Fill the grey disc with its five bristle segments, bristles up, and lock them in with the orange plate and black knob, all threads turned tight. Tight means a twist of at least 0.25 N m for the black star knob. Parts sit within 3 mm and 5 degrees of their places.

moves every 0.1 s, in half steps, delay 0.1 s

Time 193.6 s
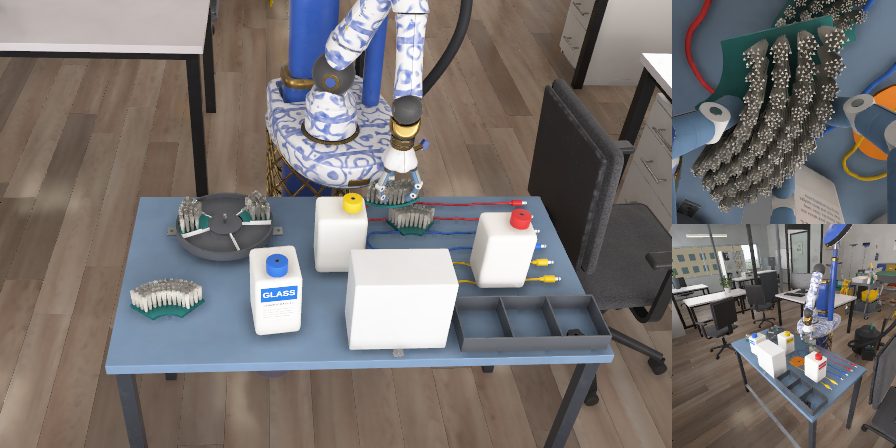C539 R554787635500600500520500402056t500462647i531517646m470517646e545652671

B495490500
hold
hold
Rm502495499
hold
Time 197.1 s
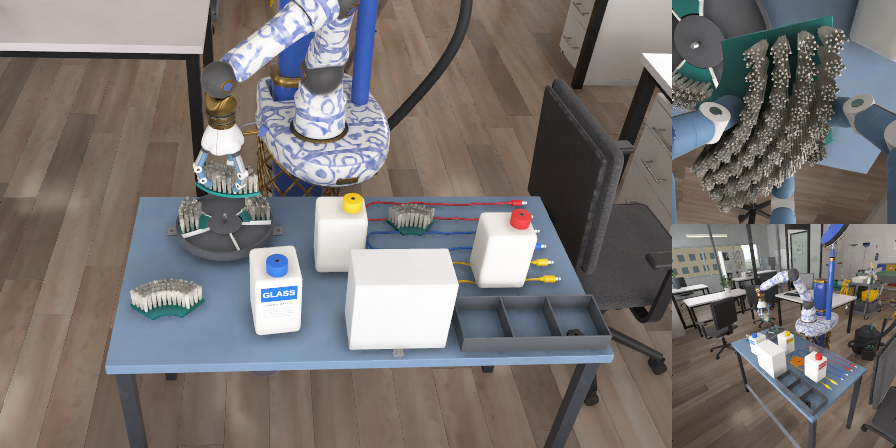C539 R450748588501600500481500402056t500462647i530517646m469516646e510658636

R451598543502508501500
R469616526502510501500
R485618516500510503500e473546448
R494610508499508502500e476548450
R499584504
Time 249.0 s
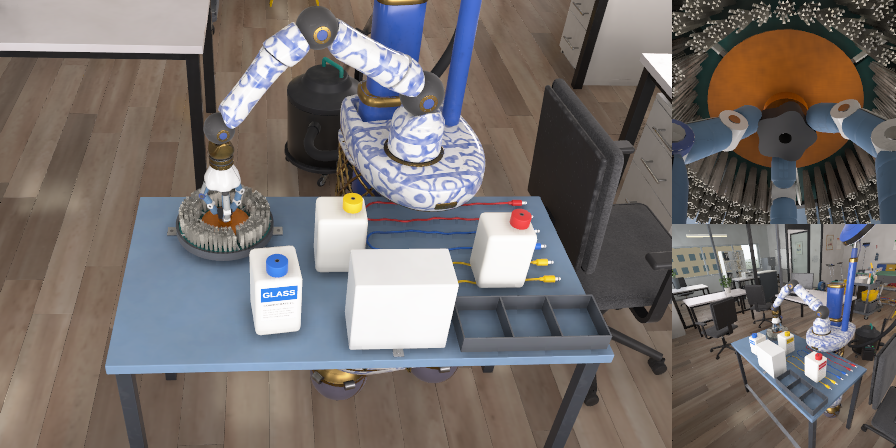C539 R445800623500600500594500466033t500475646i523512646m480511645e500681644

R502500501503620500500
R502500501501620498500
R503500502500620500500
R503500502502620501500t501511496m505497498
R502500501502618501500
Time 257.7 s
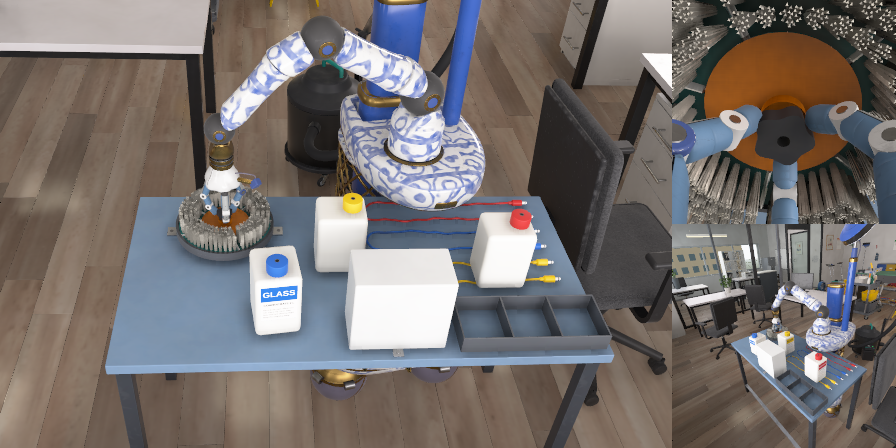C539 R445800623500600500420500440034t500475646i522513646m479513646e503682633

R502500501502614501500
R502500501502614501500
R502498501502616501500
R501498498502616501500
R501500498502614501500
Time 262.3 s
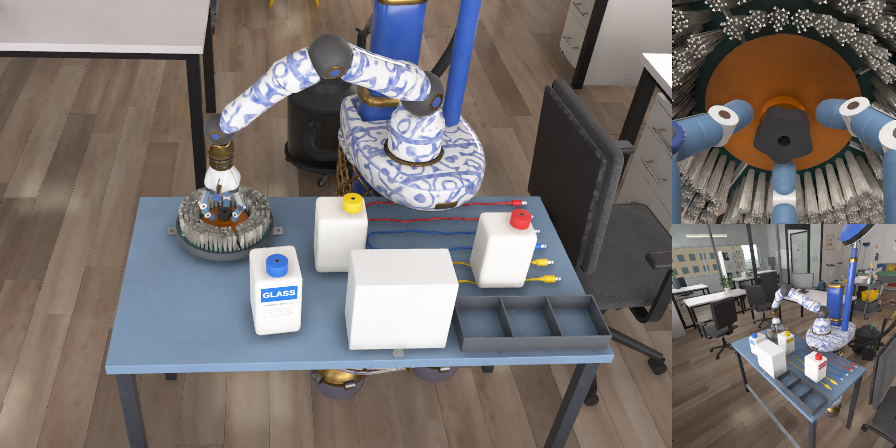C539 R445800623500600500410500543048t500468647i528517647m473516647e507685621

R500500500500384500500
R500498500500384500500
R500498500498384499500
R500500500498384499500
R500500500498384499500
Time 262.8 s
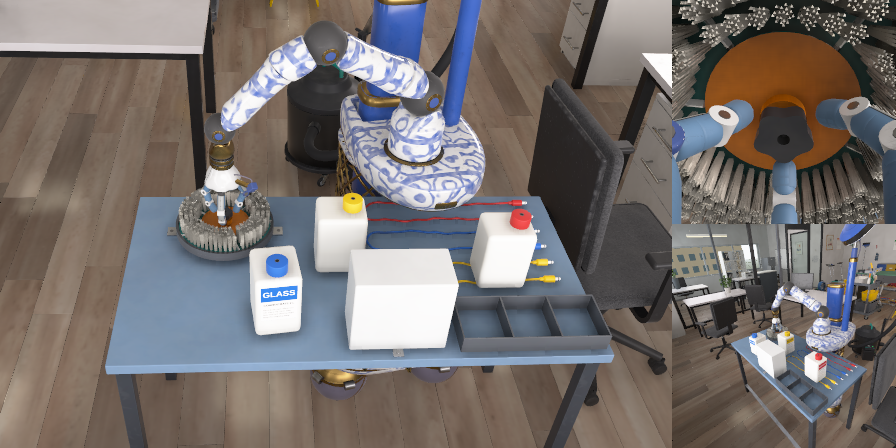C539 R445800623500600500420500440048t500468647i528517647m472516647e504682630

R500498500500384500500
R500498500500384500500
R501500498498384499500
R500500500498384499500
R500500500500384500500
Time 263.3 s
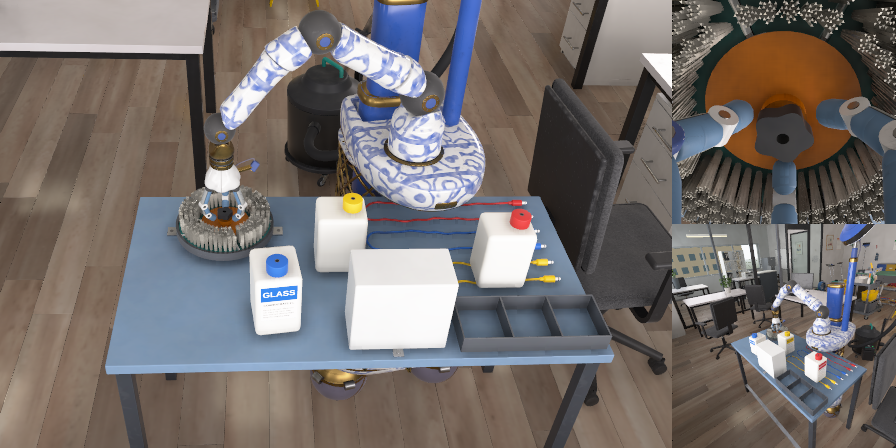C539 R445800623500600500516500401048t500468647i528517647m472516647e501681640

R500500500500384500500
R502500501498384499500
R500500500498384499500
R500500500498384499500
R501498498500384500500
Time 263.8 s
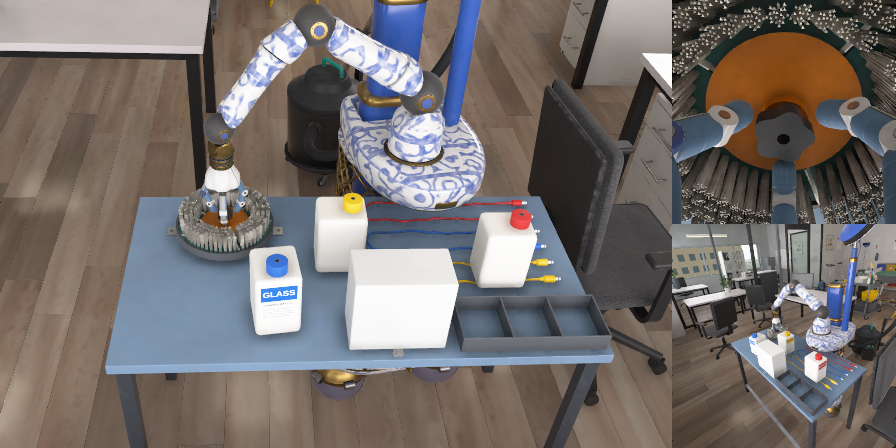C539 R445800623500600500595500469048t500468647i528517647m472516647e498682650

R501498498498392499500t500503500i496498500m503498500e486514550
R500500500498432499500t500505500i494496500m505497500e487516548
R499500502499476502500t500505500
Rt500505500i494496499m505497500e497504513
Rt500505500i498499499m505497500
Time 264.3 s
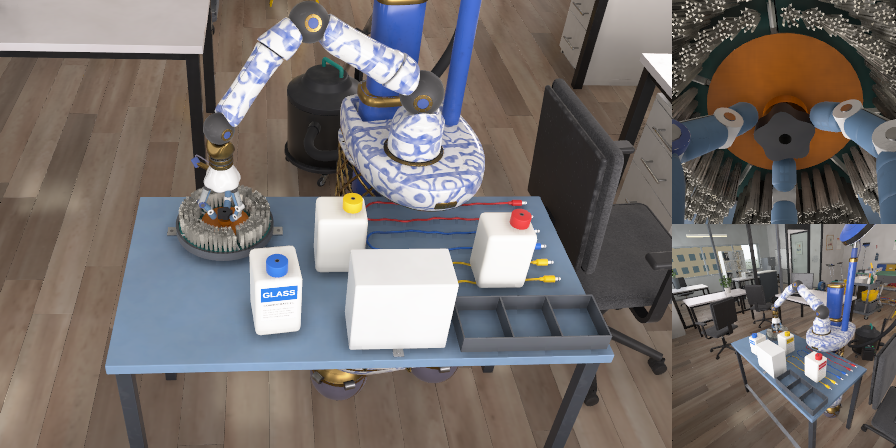C539 R445800623500600500591500541039t500472647i524514647m476514647e495684660

Rt500505500m505497500
R500500500500508500500t500502499i496498498m503498499
R500500500500548500500t500505498i490494497m507496497
R500500500500592500500t500508497i486492495m510494495
R500500500500612500500t500509497m510493495
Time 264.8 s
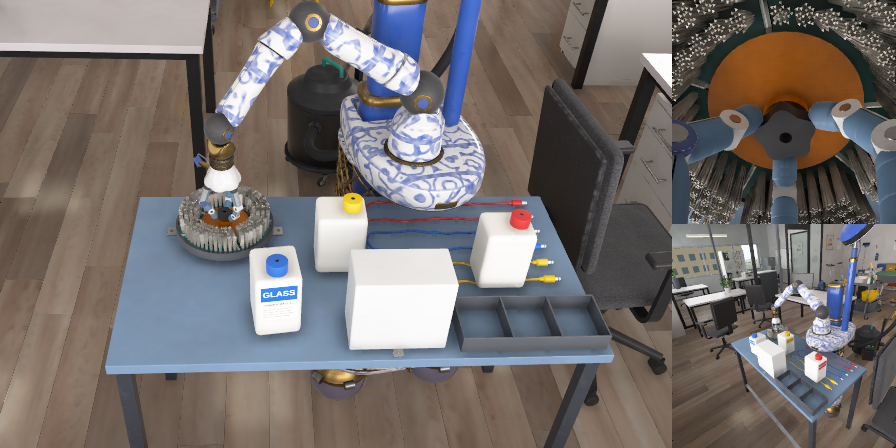C539 R445800623500600500596500527035t500475647i524513647m479513647e495684659

R500500500501616498500t500510496i485493494m511493495
R500500500503618500500t500511495i484493493m513493494
R501500498502616501500i484493493
R503500500502616501500m514493493
R503500500500616500500
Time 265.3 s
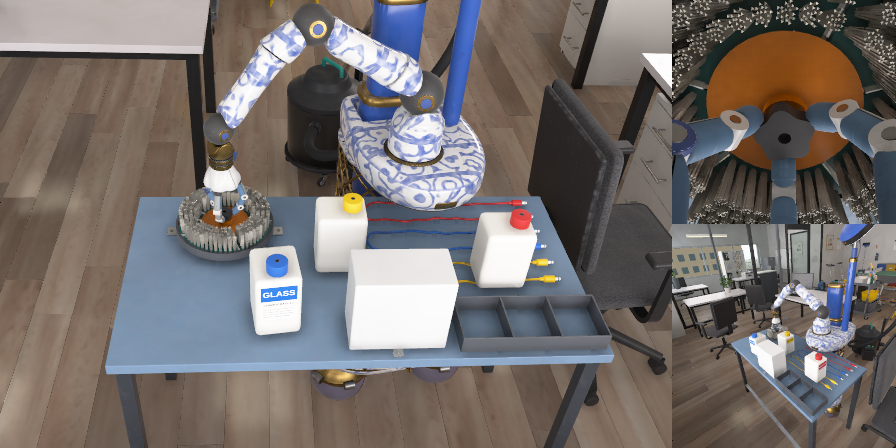C539 R445800623500600500570500428033t500475646i523512647m479512646e498682650

R503500500500618500500
R503500500501616498500
R503500500501616498500
R503500500503616500500
R502500497502618501500
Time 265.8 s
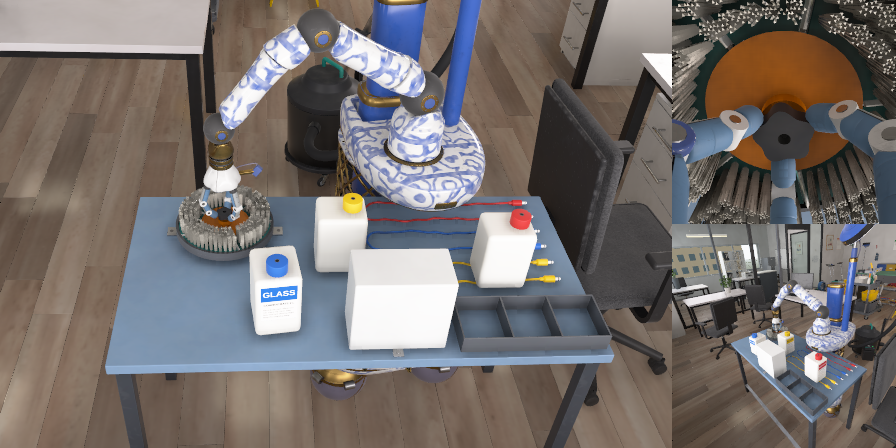C539 R445800623500600500459500409033t500476646i522512647m479512646e502681638

R502500497502616501500
R501500498500616500500
R501500498500618500500e508506471
R501500498500616500500
R501500498502616501500
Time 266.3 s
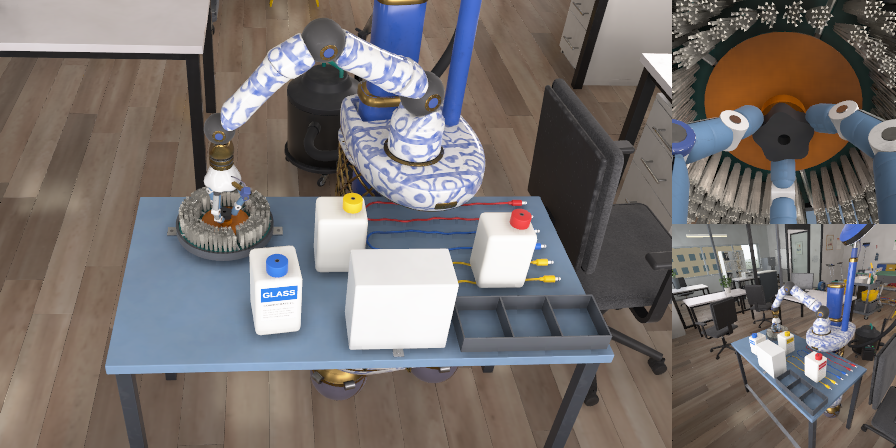C539 R445800623500600500401500484033t500476646i522512646m479511646e504682631

R501500498502616501500
R501500498500616500500
R501500498500616500500
R501500498502616501500
R500500500502616501500
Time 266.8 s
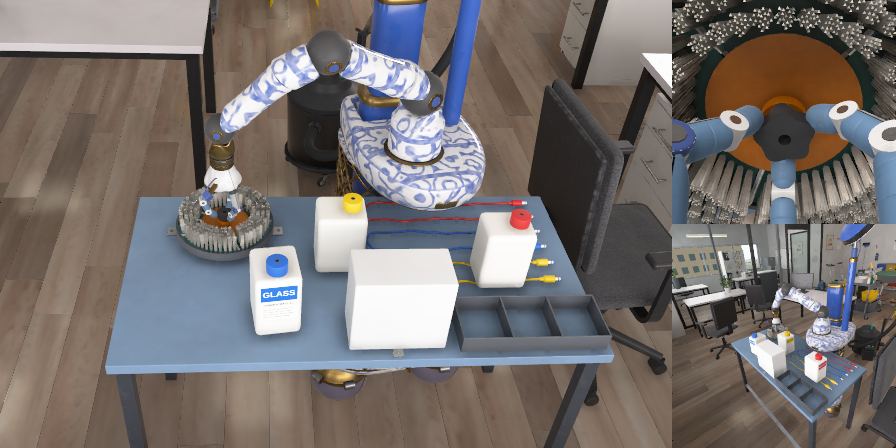C539 R445800623500600500439500580033t500476646i522513646m479512646e507685621

R500500500500616500500
R500500500500618500500
R500500500502618501500
R500500500502616501500
R500500500502616501500
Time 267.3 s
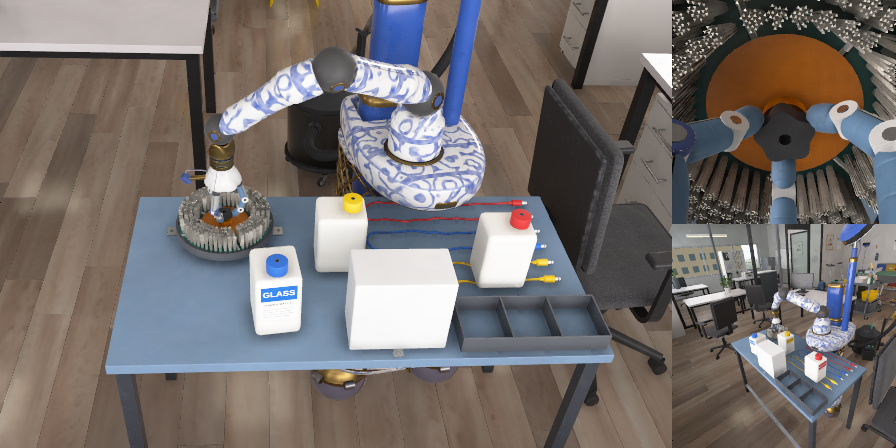C539 R446801622500600500543500590033t500476646i522513647m479512646e511690612

R500500500500616500500
R500498500500616500500e511530470
R500498500502616501500
R500500500502608501500
R500498500500568500500
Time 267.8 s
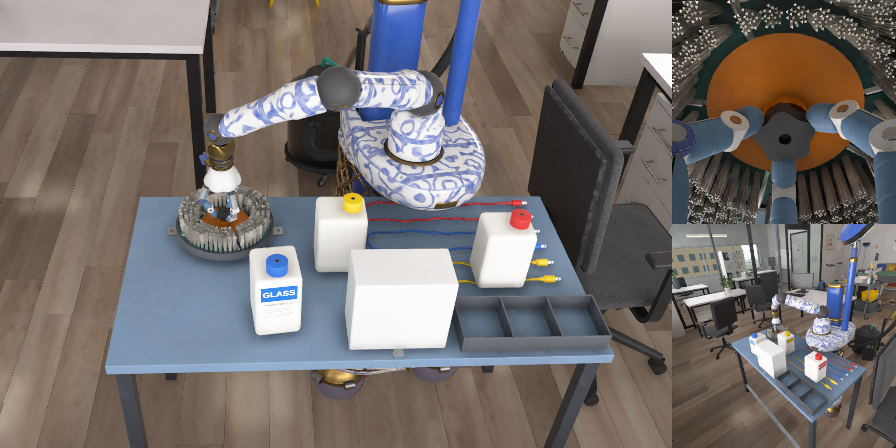C539 R445801622500600500600500504033t500476646i523513647m479512646e513698604

R500498500500526500500
Rt500509497i487493495m513494495
Rt500507498i489495496m511496496
Rt500505498i492496497m508497497
Rt500502499i497499499m503499499
Rt500500499i500500499m499500500
Rt500499500i501500500
R502500501500492500500t500498500i501501500m498501500
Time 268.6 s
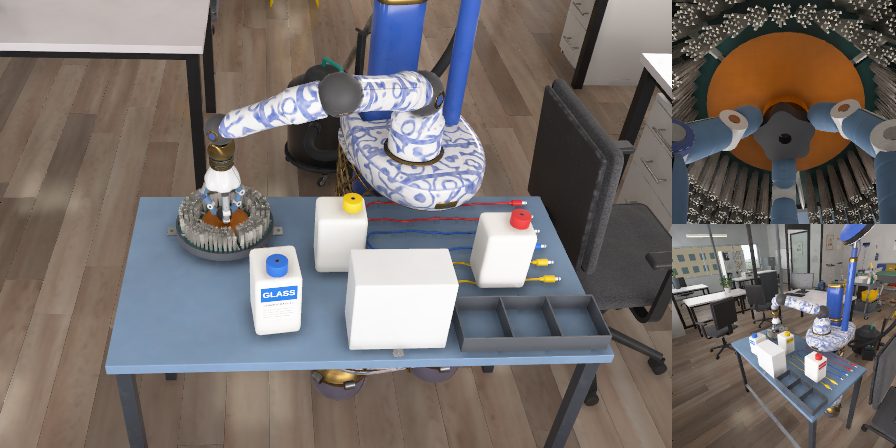C539 R445801622500600500597500474036t500475646i524513647m478512646e514699603

R502500501500452500500t500498500i502501500m498501500
R500500500500408500500t500495500i504502500m495503500
R500500500500388497500i503502500m495504500
R500498500500384497500m497503500e492482519
R501500498498384499500m499501500
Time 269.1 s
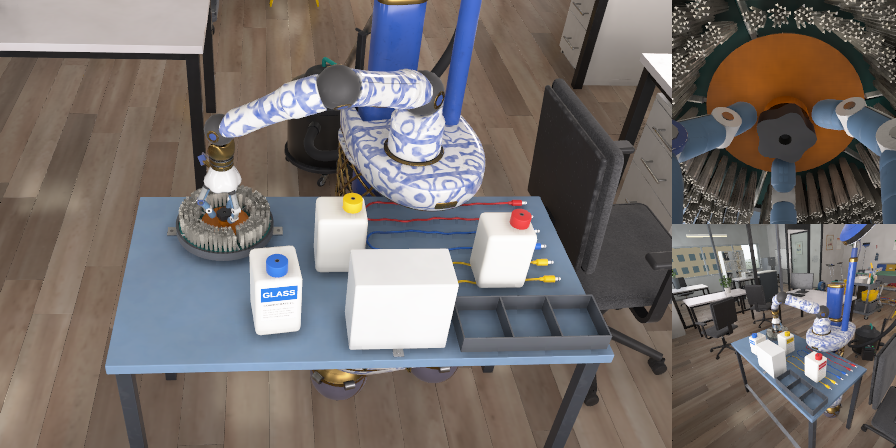C539 R445801623500600500595500530045t500470646i527515647m474515647e513696606

R501500498497384500500t500499500
R502498501500382500500
R502498501500382500500
R500500500498384499500
R499500502498384499500
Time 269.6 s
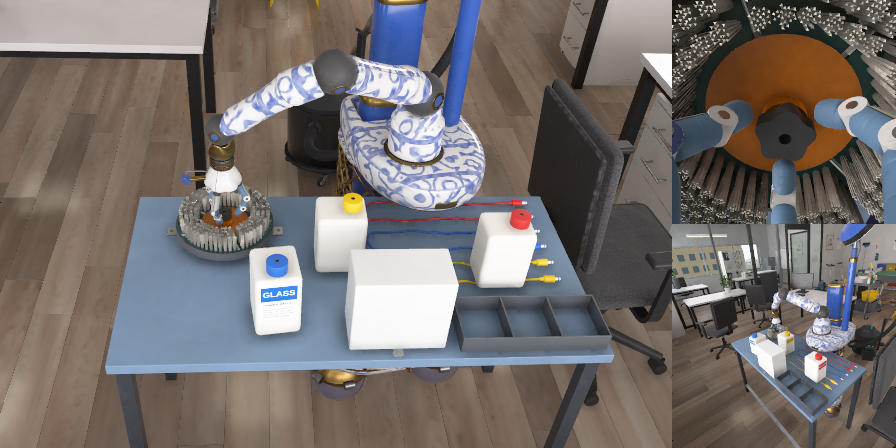C539 R446800622500600500507500600048t500468646i528516647m472516647e510689615

R500498500498384499500
R500500500500384500500
R500500500500384500500
R500500500500384497500
R500498500500384497500
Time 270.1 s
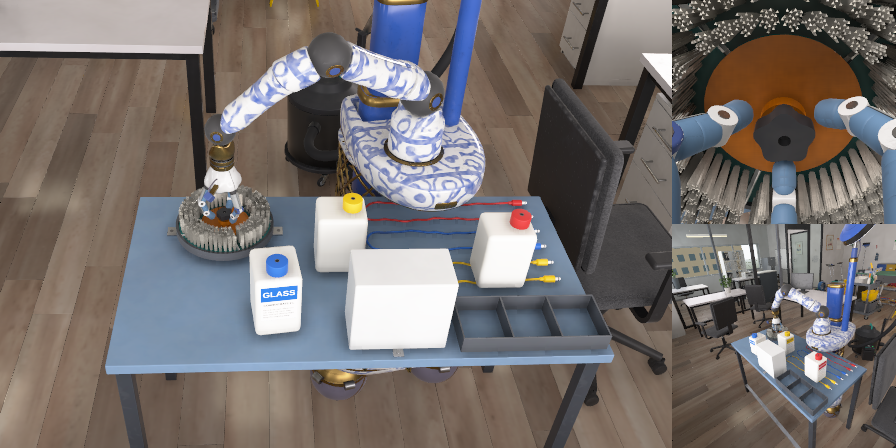C539 R445801623499600500421499561048t500468646i528516647m472516647e507685622

R500500500498384499500
R500500500498384499500
R500500500498384499500
R500498500498384499500
R500498500498384499500
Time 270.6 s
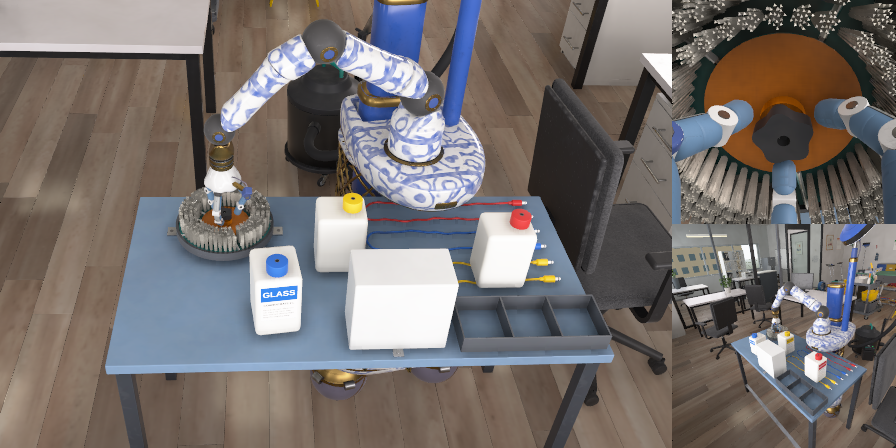C539 R445801623500600500409500458048t500468646i528516647m472516647e504682631

R500500500498384499500
R500500500498384499500
R501498498500384500500
R501498498500384500500
R500500500498384499500
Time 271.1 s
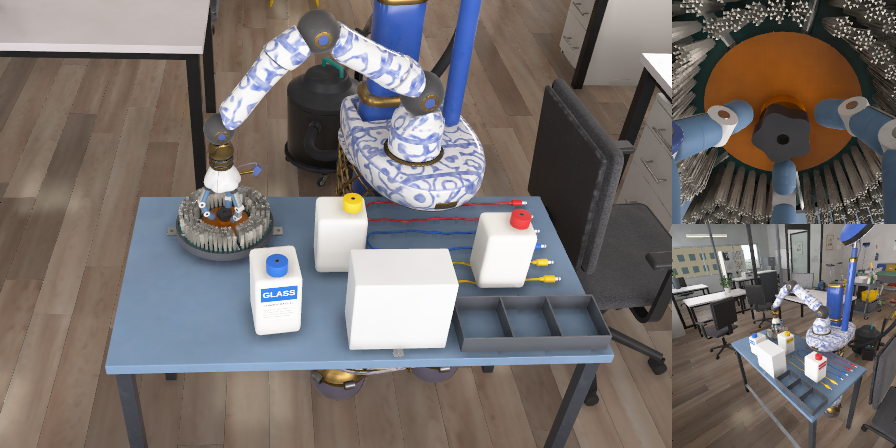C539 R445800623500600500495500400048t500468646i528516647m472516647e501681641

R500502500498384499500
R500500500498384499500
R500498500498384499500
R500498500498384499500
R500500500497384500500
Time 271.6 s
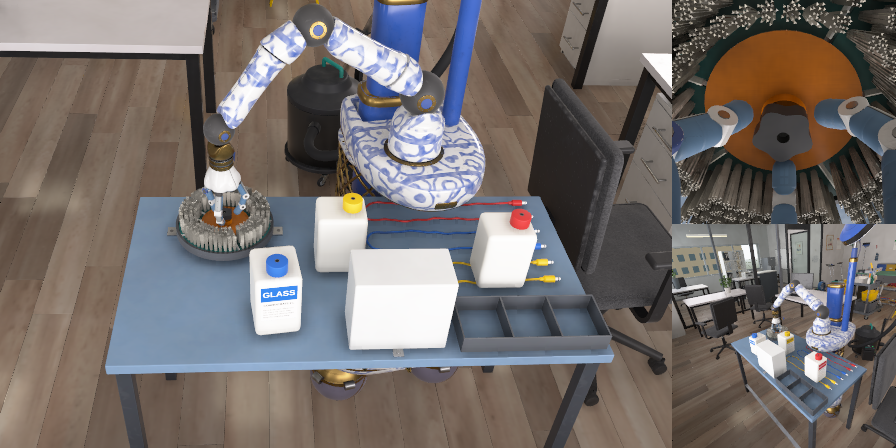C539 R445800623500600500591500459048t500468646i528516647m472516647e497683653

R500500500497384500500
R500500500500392500500t500502500i497499500m502498500
R500500500500432500500t500505500i495497500m504497500
R501500498500476500500
Rt500505500i495497500m504498500
